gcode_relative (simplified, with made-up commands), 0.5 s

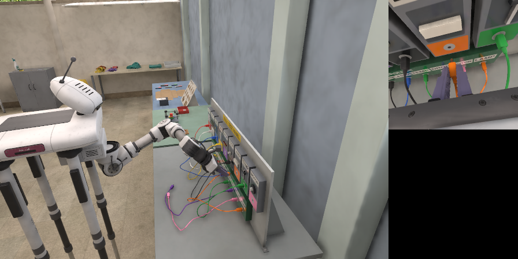R 771 -304 214, 70 -10 -70, -14 -99 0, 13. Base. Camera 376 -1157 879, 26 87 -42, 95 -30 -4

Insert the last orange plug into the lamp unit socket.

G91 G1 X19.5 Y-0.7 Z-0.6 A0.0 B0.0 C0.0 S0.0
